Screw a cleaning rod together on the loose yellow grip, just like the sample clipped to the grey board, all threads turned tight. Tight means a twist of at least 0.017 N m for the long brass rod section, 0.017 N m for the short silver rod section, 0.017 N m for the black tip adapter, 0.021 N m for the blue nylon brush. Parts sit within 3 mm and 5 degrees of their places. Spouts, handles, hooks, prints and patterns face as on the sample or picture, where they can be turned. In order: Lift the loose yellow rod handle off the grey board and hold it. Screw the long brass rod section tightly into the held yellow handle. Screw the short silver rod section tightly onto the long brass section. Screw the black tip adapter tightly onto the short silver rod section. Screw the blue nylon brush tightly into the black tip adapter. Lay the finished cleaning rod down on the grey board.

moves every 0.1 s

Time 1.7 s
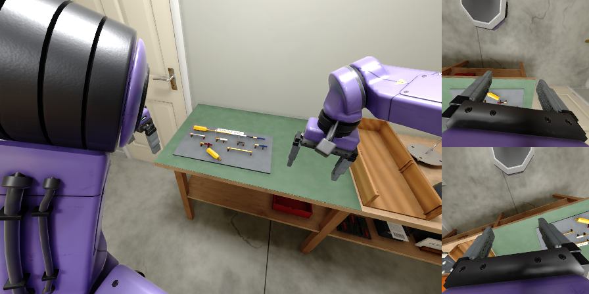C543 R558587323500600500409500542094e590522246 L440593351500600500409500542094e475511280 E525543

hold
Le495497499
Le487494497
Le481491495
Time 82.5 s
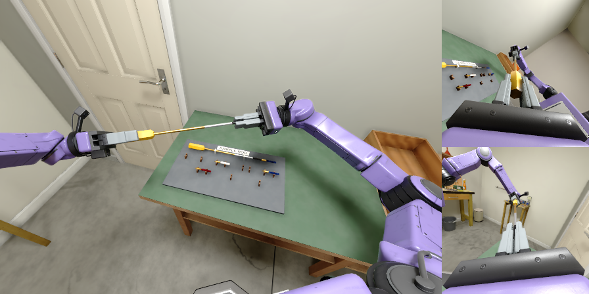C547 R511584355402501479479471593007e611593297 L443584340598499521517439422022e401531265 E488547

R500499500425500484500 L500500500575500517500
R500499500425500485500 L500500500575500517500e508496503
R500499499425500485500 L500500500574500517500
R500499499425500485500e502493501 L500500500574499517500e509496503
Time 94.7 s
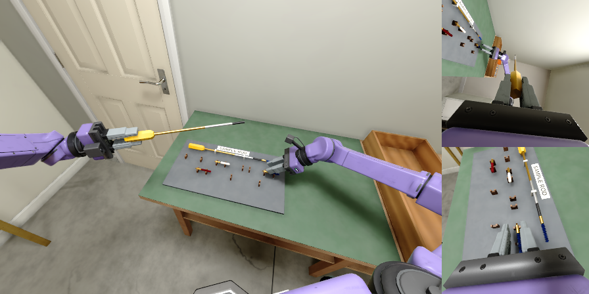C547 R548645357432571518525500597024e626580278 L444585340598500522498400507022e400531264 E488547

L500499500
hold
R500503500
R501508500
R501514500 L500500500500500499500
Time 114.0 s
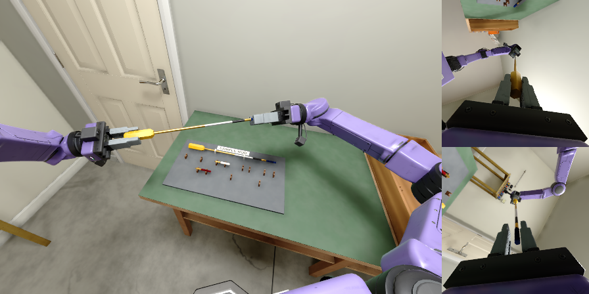C547 R524584358402499479517439422024e616578295 L444584340598500522479484596022e418528273 E488547

R500500500551500510500 L500500499449500489500
R500500500527500505500 L500499499473500494500
hold
L500499500
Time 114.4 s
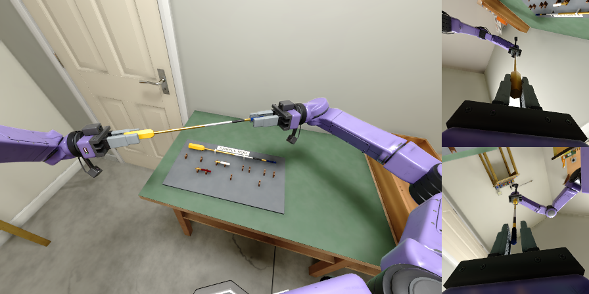C547 R524584358402500478521481404024e616579295 L444584340598500522479530593022e416528272 E488547

hold
R500499500500500500500
hold
R500499500500500500476
hold
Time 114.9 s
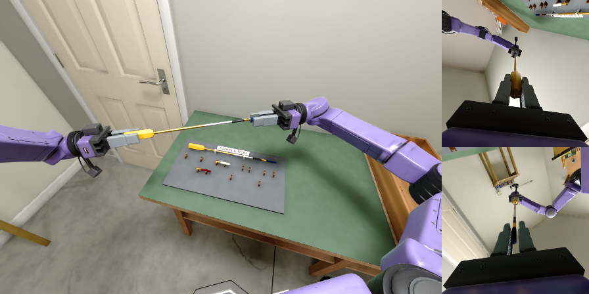C547 R524584358402500478521481404009e616579295 L444584340598500521480530593022e416528272 E488547

hold
R500500499
L500499500500499499500
R500500499
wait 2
R500500500477500495500 L500500500525499504500
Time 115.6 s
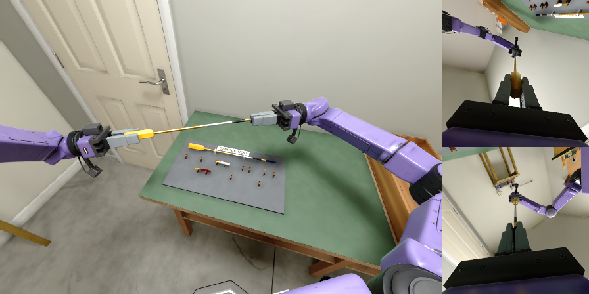C547 R524584358402500479521480404008e616579295 L444584340598500521480529593022e416528272 E488547

R500500500453500490500 L500500500549499510500e509500504
R500500499435500486500 L500500500568499514500
R500500499429500485500 L500499500573499515500e517501508
R500500500428500485500 L500499500574500515500
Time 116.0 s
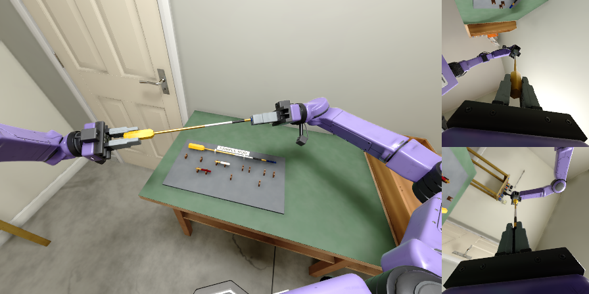C547 R524584358402500479513419442008e616577295 L443584340598500522480455587022e419528273 E488547

R499500500428500485500 L500499500575500515500
R499500500427500485500e500496501 L500499500575500516500e516504508
R499500500431500485500 L500499499572500515500
R500500499450500489500 L501499499552501510500
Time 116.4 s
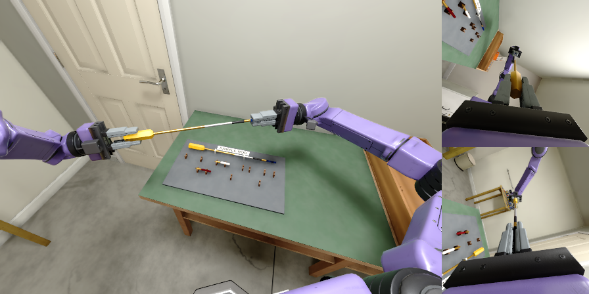C547 R524584358402500479496402520008e616575295 L443584340597500522495403523022e425528276 E488547

L501499499528501505500
R500500499490500498500
hold
L500500500501500499500
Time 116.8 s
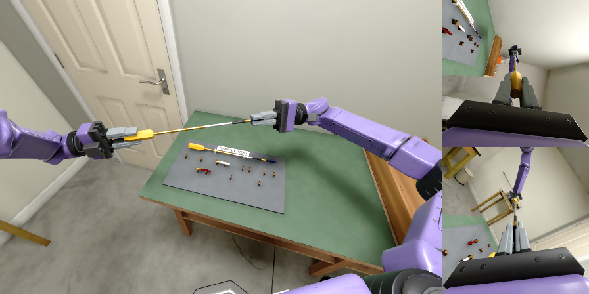C547 R524584358402500479493406534008e616574295 L443584340598500522498400508022e426529276 E488547

hold
hold
hold
R500500500500500500516
hold
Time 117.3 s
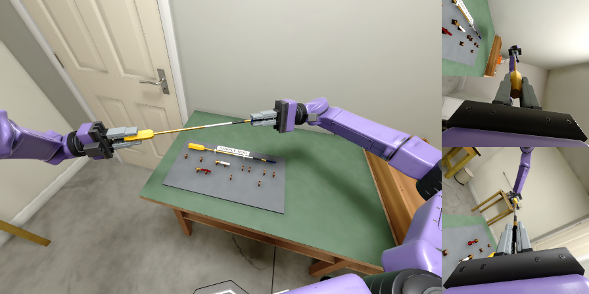C547 R524584358402500479493406534024e616574295 L443584340598500522498400508022e426529277 E488547

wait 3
L500499499
hold
hold
R504499500514500503500 L500499500499500499500
R511499502529500506500 L500499500497500499500
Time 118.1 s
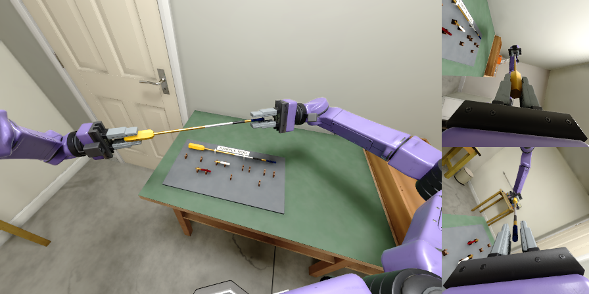C547 R524584358402500479493405531024e616574295 L443584340598500522498400508022e426529277 E488547

R523500505547500510500 L500499500494500498500
R533499507557500512500 L500499500491500498500
R539493508563499512500 L500500500488500497500
R536485507566499511500 L500500500486500496500e499500500
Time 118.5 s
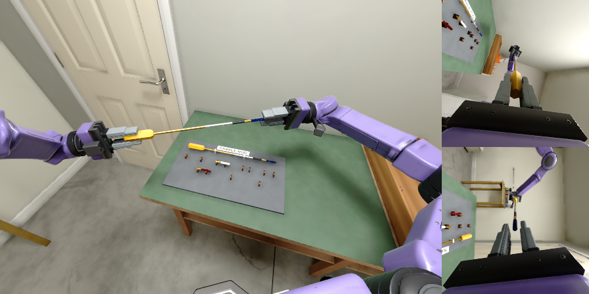C547 R533584360402500479506404472024e617575294 L443584340598500522496402518022e425529276 E488547

R518474503568497508500 L500499499483500495500
R496467498569495504500 L500500499481500495500
R478465494569492499500 L500501499480500495500
R468469491569490495500e494490508 L501502498479500495500
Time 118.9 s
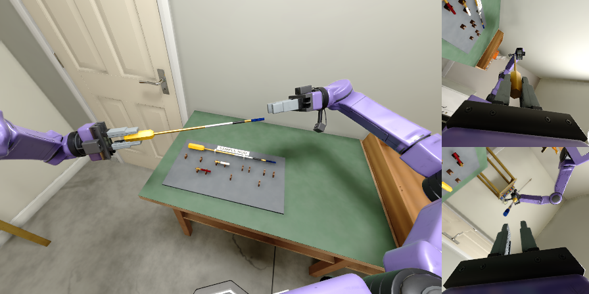C547 R536575360403511478515454413024e617573294 L443585340598500522492408538022e424529276 E488547

R462481489569486493500e491490510 L502504498478500494500
R459493487568482491500 L504506497478500494500
R458504486567477490500 L506508496478500494500
R457510486565473489500 L506509496478500495500
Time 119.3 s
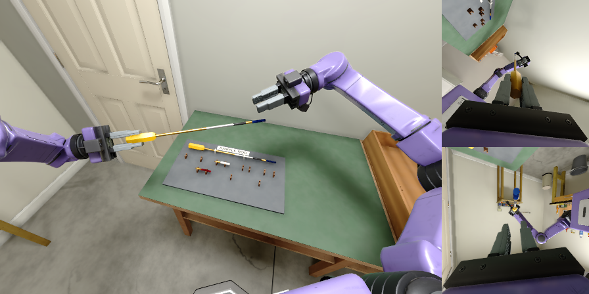C547 R522570356410538479533528410024e613569298 L445586339598500522486421560022e423529276 E488547

R458513485563468489500 L506510495479501495500
R458514485561464490500 L506511495481501495500e502503503
R458515484558461492500 L507512495483500496500e503503504
R458515484555458495500 L508513495485500496500
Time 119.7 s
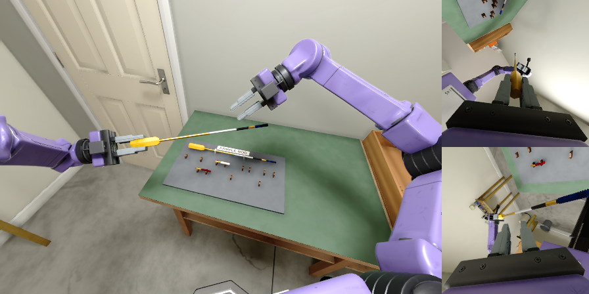C547 R508575351424562482564570469024e607565304 L447590338598500522483438577022e424530276 E488547

R458514484552456500500 L509513495487500497500
R457512484550454504500 L508513494490500497500
R456511484548453507500 L507512495494500498500
R457513484547453509500 L507512495
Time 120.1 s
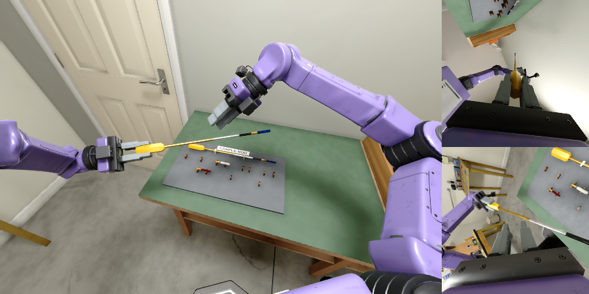C547 R493580346431571484558567546024e598563309 L450595336598500522481450584022e424531277 E488547

R462521486547453510500 L507510496
R469529488546453510500 L506509496
R479534491544455510500 L505507497
R487534493540459509500 L504506497
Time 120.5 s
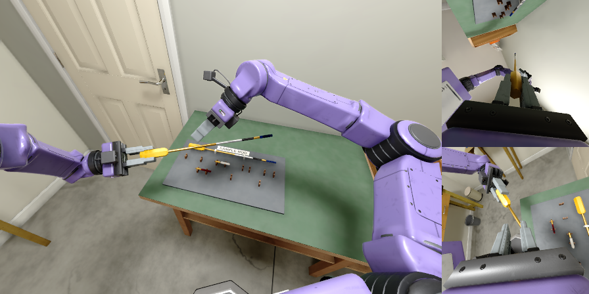C547 R482588342432571485511531594024e593567313 L452598335598500522481450585022e425532279 E488547

R492530495532468507500
R494524497522478505500
R496516498512488503500 L501500499
R497510499
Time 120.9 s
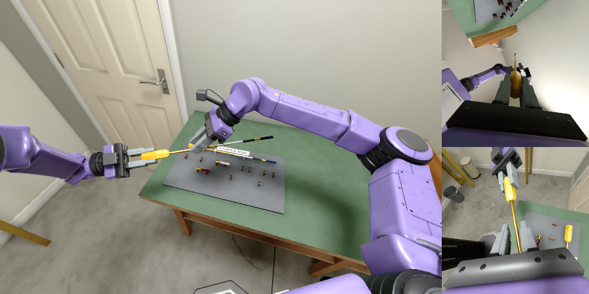C547 R479597340431571485480501598024e593571313 L452599334598500522481450585022e425533279 E488547

hold
hold
hold
hold
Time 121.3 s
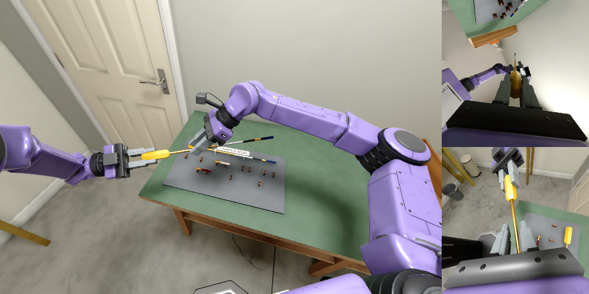C547 R479598340431571485478500598024e592572313 L453599334598500522481450585022e425533279 E488547

R500500500500500500476
hold
hold
hold
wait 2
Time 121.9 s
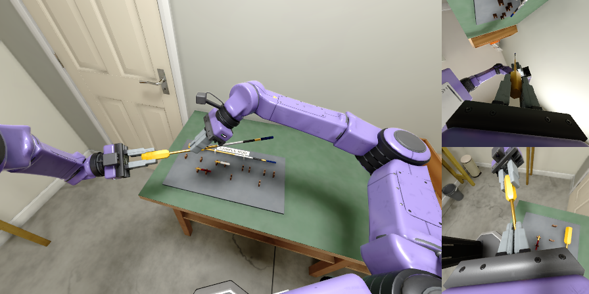C547 R479598340431571485478500598006e592572313 L453599334598500522481450585022e425533279 E488547

L500499500499500500522
hold
hold
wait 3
R504499500 L493500498
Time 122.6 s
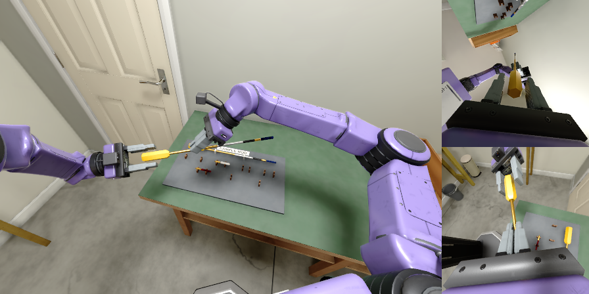C547 R479599340431571485478500598006e592572313 L453599334598500522481451585044e425532279 E488547

R508501501e506503497 L485500496
R511509502e509509496 L474500494
R511519502 L467500493
R509531502500503500500 L464500492e479505496
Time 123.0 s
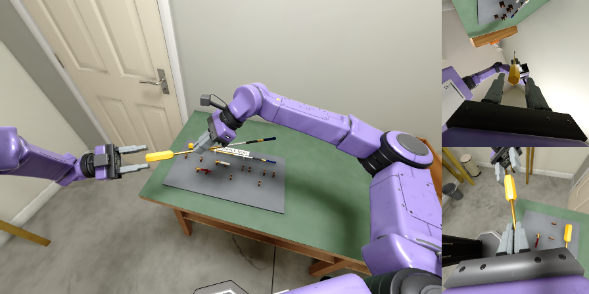C547 R482601341431571485479500598006e595574312 L445599333598500522481451585044e420533278 E488547

R508542502500507500500 L465500493e480505496
R507553502500513500500 L475500494
R508560503500519500500 L485500496
R508566503500523501500
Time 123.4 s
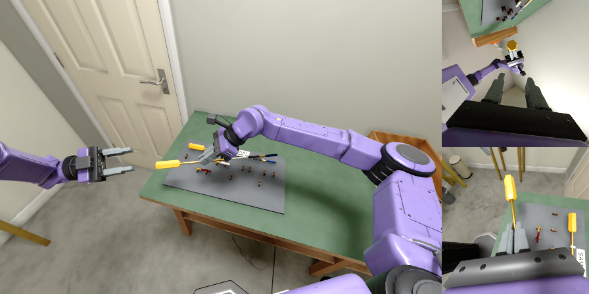C547 R485618342430571494491500600006e599580309 L436599331598500522481451585044e415534277 E488547

R509567504500524501500 L498500499
R508566503500522501500
R506562502500519501500
R503551501500513501500
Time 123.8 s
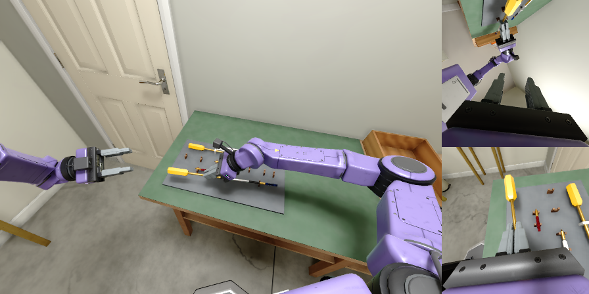C547 R487640343430570513518500598006e603587306 L435599331598500522481451585044e414534277 E488547

R502538500500508501500
R501525500
R501518500
R500511500
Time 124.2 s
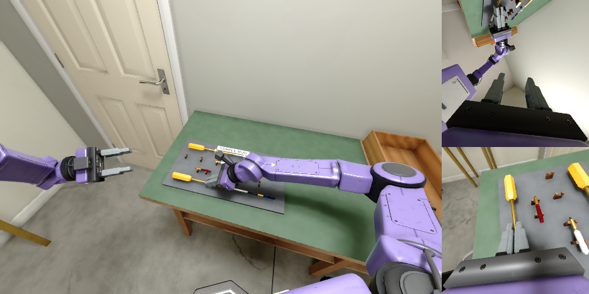C547 R487651343430569517524500597006e602591305 L435599331598500522481451585044e414534277 E488547

R500507500
hold
hold
hold
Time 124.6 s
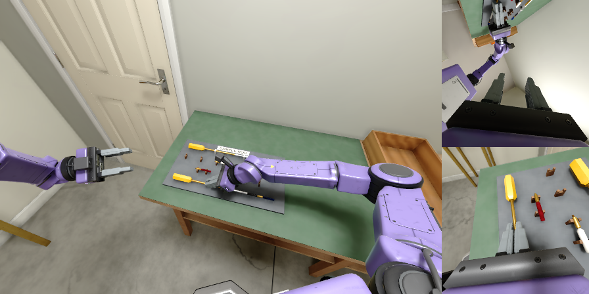C547 R487653343430569518524500597006e602592305 L435599331598500522481451585044e414534277 E488547

hold
R500500500500500499522
hold
hold
hold
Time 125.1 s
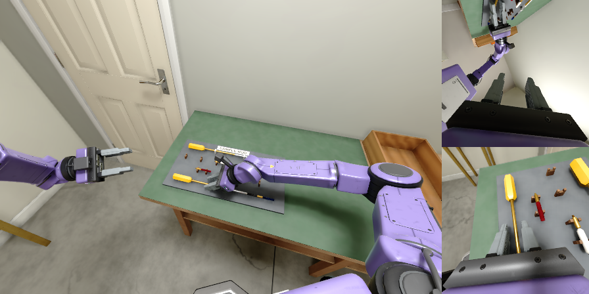C547 R487653343431570518524500597028e601592306 L435599331598500522481451585044e414534277 E488547

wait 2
R500491500
R501480500e505495498
R505464501
R511452502
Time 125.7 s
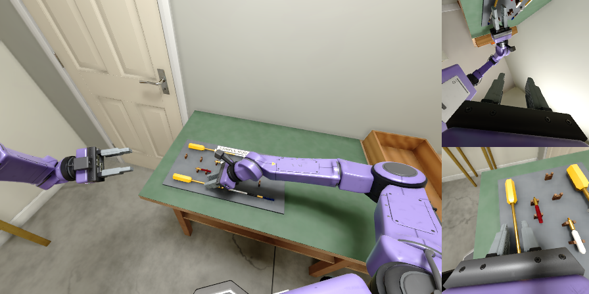C547 R488648343431570518524500597028e603590305 L435599331598500522481451585044e414534277 E488547

R518446504
R523447505
R522456504
R518467503500500501500
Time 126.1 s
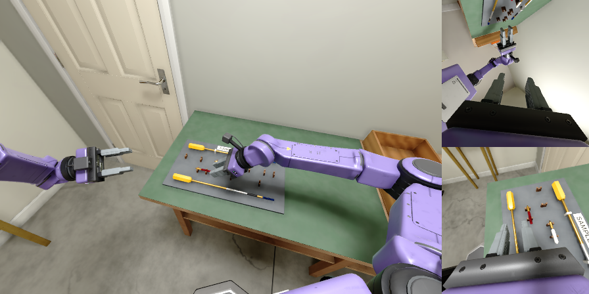C547 R495630345431570518525500597028e609582302 L435599331598500522481451585044e414534277 E488547

R510481502
hold
hold
R500500500
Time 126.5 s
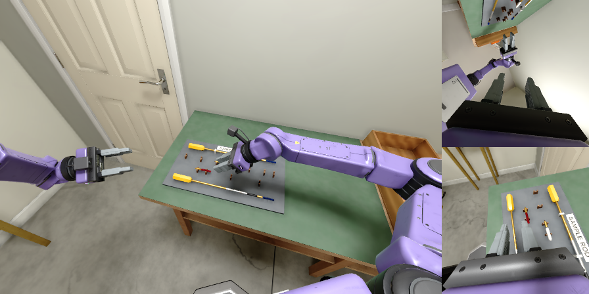C547 R497626346430569518525500597028e611580300 L435599331598500522481451585044e414534277 E488547

hold
hold
hold
hold
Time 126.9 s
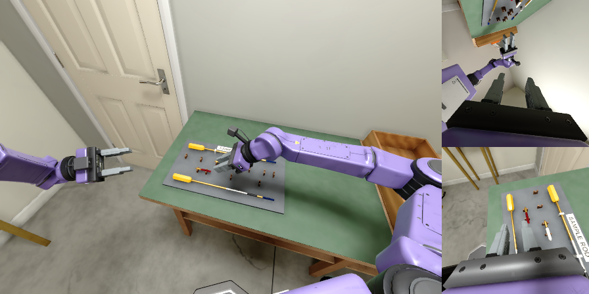C547 R497626346430569518525500597028e611580300 L435599331598500522481451585044e414534277 E488547

hold
hold
hold
hold
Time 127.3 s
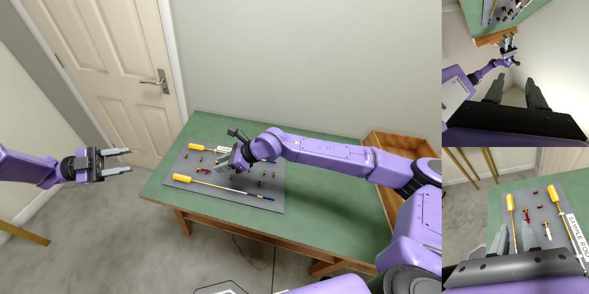C547 R497626346430569518525500597028e611580300 L435599331598500522481451585044e414534277 E488547

done
